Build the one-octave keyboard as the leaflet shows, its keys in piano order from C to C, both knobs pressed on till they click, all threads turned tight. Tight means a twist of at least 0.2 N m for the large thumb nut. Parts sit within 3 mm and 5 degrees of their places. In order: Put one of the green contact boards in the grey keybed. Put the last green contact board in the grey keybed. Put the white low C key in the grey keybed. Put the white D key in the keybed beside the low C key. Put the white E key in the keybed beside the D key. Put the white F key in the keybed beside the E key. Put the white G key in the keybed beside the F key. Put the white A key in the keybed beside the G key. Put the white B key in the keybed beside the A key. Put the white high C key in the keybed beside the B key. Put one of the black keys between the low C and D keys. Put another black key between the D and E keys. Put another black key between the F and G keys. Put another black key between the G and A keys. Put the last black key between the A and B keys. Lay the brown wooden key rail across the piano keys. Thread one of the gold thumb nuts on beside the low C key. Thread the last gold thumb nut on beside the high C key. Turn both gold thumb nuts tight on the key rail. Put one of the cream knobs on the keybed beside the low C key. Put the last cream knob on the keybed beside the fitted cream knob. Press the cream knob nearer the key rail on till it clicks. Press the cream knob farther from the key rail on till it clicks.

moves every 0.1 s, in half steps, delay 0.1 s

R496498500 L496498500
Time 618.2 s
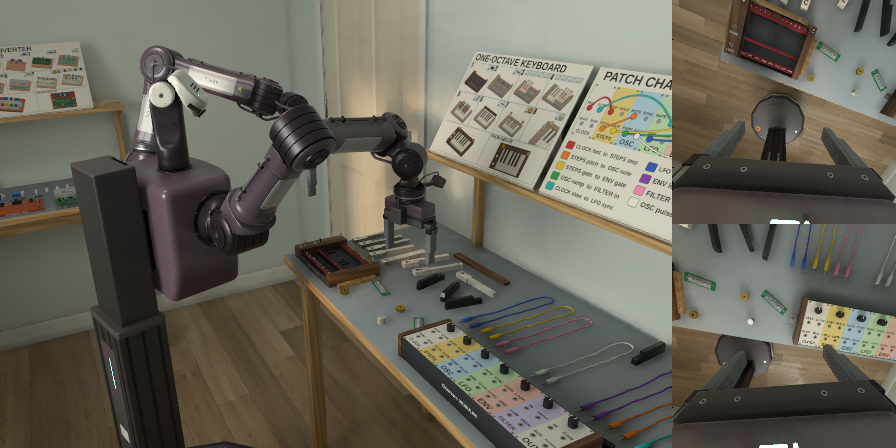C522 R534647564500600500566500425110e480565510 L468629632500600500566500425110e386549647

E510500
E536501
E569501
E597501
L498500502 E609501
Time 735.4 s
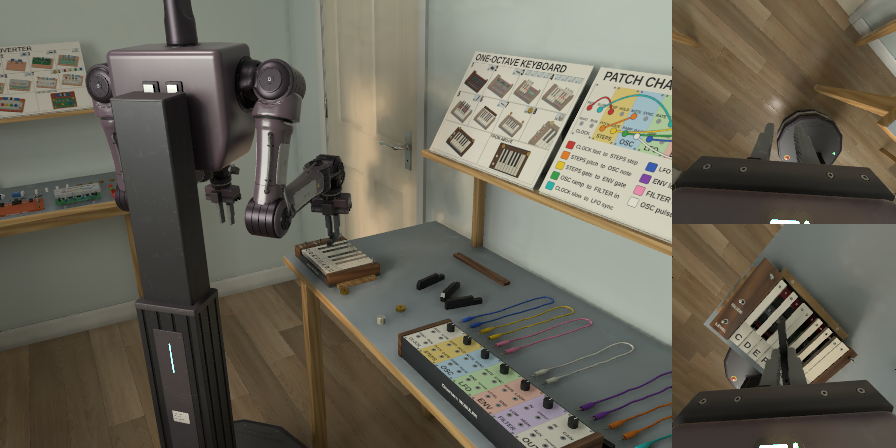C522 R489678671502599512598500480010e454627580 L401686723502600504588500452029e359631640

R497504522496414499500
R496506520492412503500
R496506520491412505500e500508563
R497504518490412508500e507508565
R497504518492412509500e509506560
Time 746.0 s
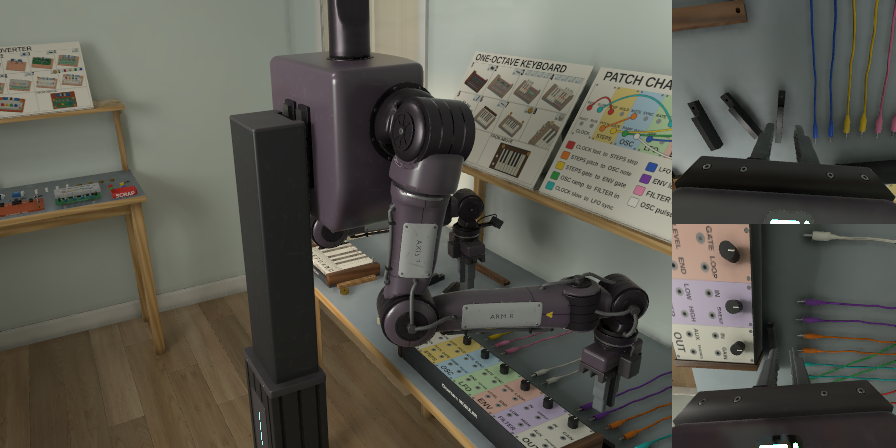C522 R611686474496600497583505556016e523631470 L574689603502600501526500404029e487631575

R492522461494500508500 L492534507
R495534482496500505500 L495522502
R496536494 L496510500
R496526498
R498512499 L498500499
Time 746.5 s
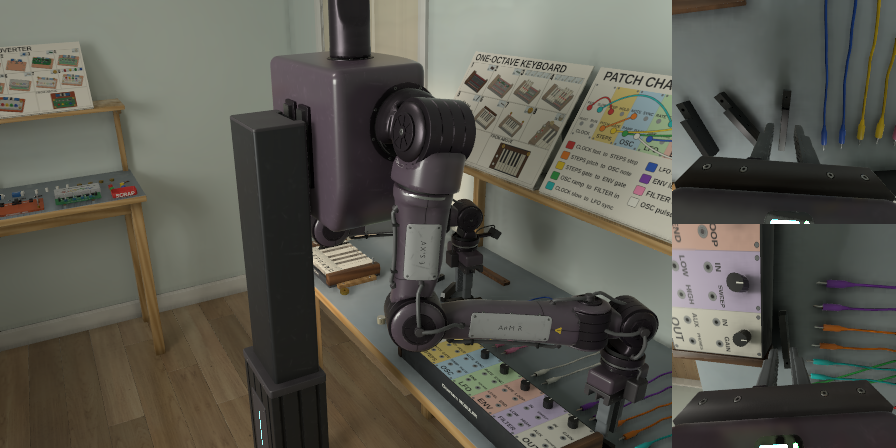C522 R610694468491599494582511556016e525631468 L573695604500600500527500404029e487631576

hold
hold
hold
R497500501
hold
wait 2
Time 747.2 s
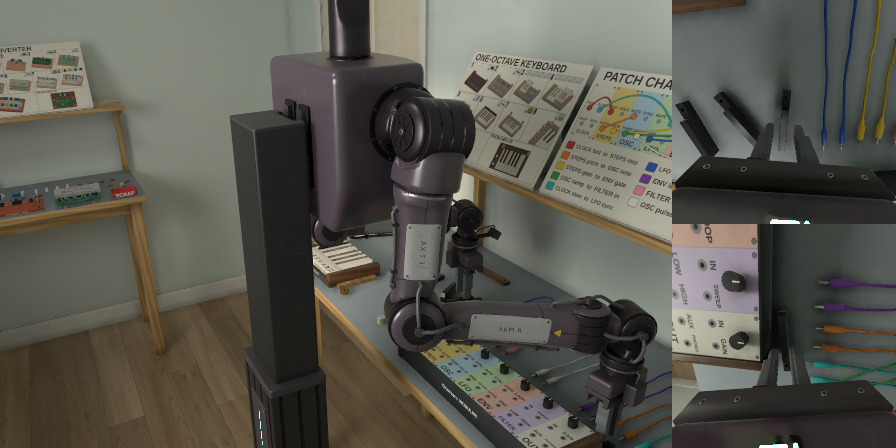C522 R610695469491599494582511556016e525631468 L573695604500600500527500404029e487631576

hold
L497498501
R499498502
hold
R497498501 L497500501
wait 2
R498506499 L498508499
R498516499500502500500 L498516499
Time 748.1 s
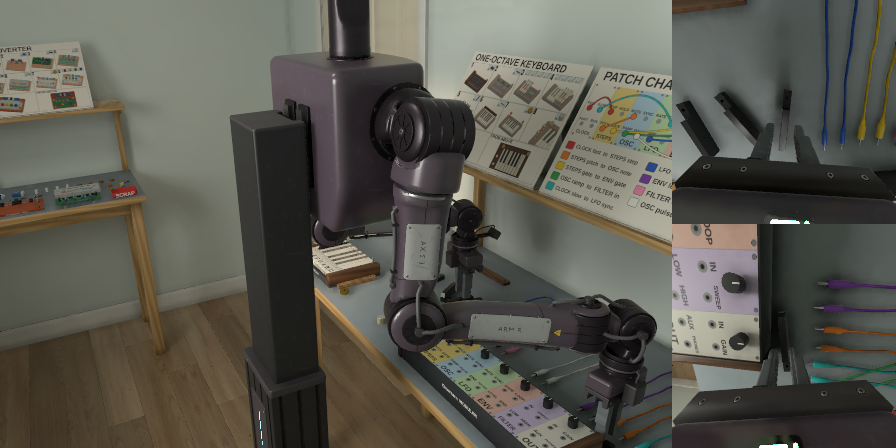C522 R610695469491599494582511556016e525631468 L573696604500600500527500404029e487631576

R498520499 L498518499
R498518499501500498484 L497518501500502500472
R498510499 L497510501
hold
hold
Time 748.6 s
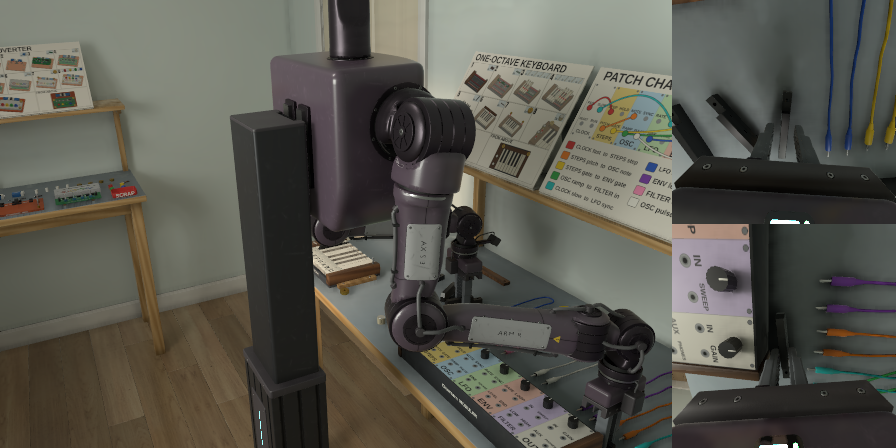C522 R610699469492600494583510555011e525631468 L573700604500600500526500404029e488631577

hold
L500500500
hold
hold
R497498501 L497498501
R497486501 L497488501
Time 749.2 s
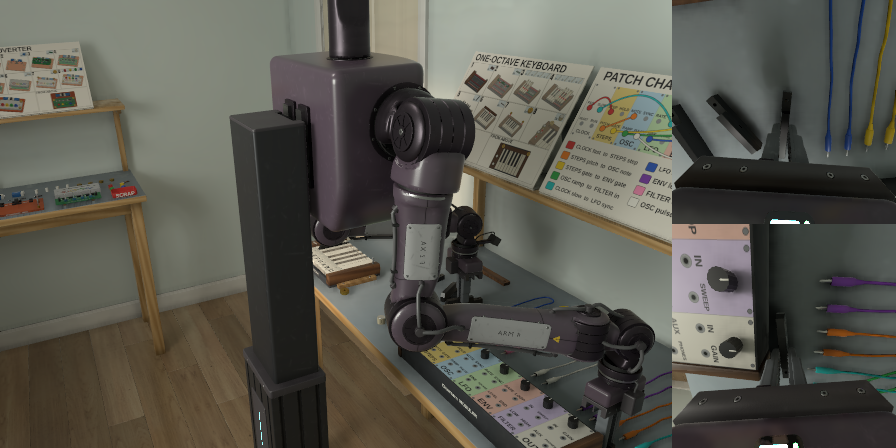C522 R610699469492600494583510555010e525631468 L573700604500600500526500404010e488631577

R498470499 L497476501
R498444499 L488464507500498500500
R497426501 L475460519
R493432510502496501500 L454470540500498500500
R485448522502490501500 L436480560501496498500
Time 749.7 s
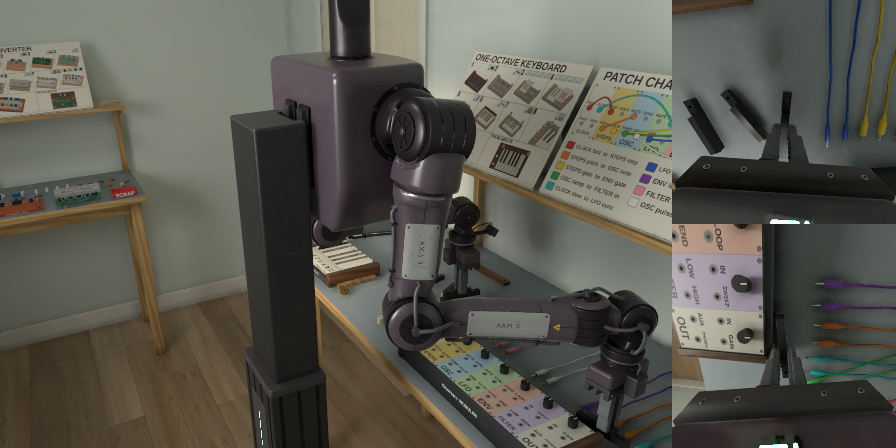C522 R610688469492600494583510555010e524631469 L571693606500600500527500404010e486631575

R473470547503480499500 L423482574501494498500
R460488570503470499500 L417480580502494496500
R449494589505460498500 L414480583504494497500
R443494601507454499500 L415480581505496498500
R442494608506452496500e471492482 L417480582505496498500
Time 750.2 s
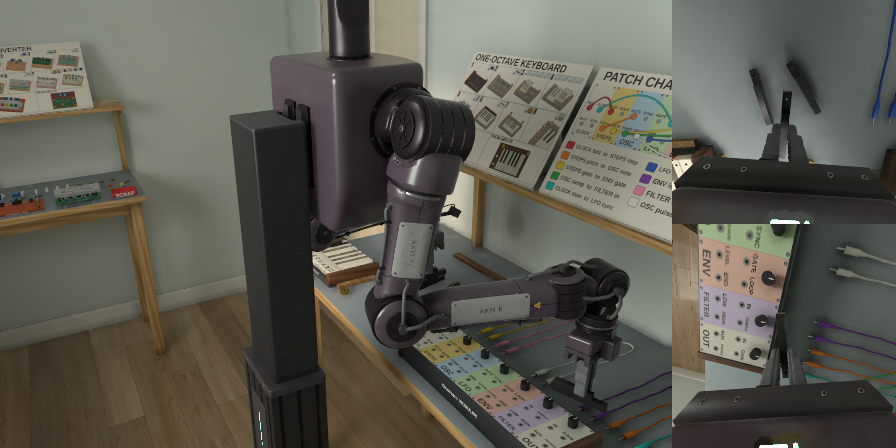C522 R602681484494600496568507573010e516630470 L550687626503600501532500405010e479631569

R442494608506450496500e482494474 L417480582505494498500
R440494607505450498500e495496478 L417478582508494497500
R442494603505454498500e507500481 L416480584510494498500
R451494589506460496500 L414488583506494501500
R461494572504466497500 L413496580503494504500
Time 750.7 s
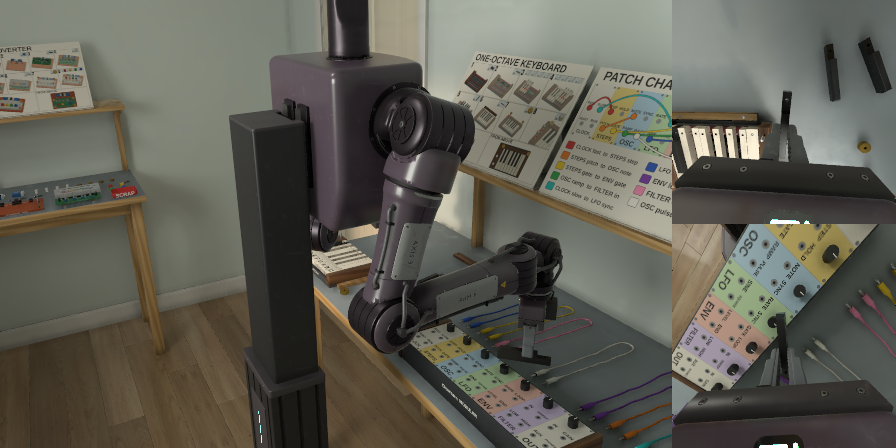C522 R584679516499600499524502597010e513628462 L524682651505600508537506407010e482631568

R474496550503476499500 L413500580500494504500
R484498528503486499500 L414504579495494506500
R492498512 L415504577491496505500
L419504572489496504500
R499500497 L433506557492496503500
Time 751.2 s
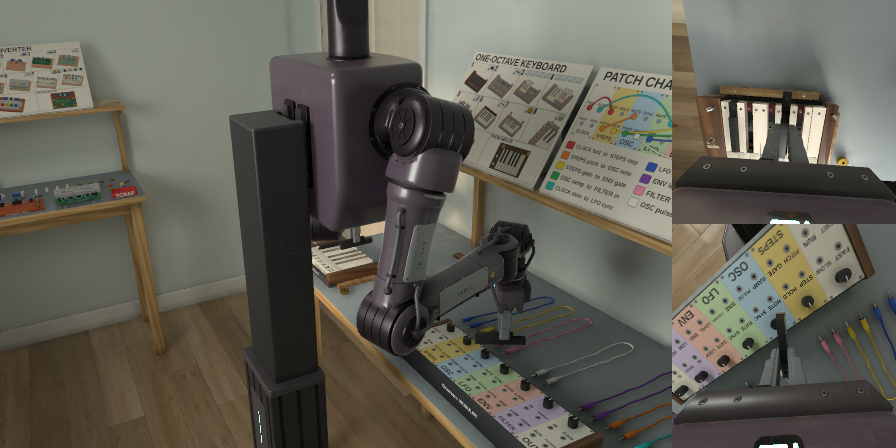C522 R579678526500600500508500600010e516629462 L500683674501600503541502409010e486630587

L452508541497496501500
L472514522
L488518506
L499516497
L501508498
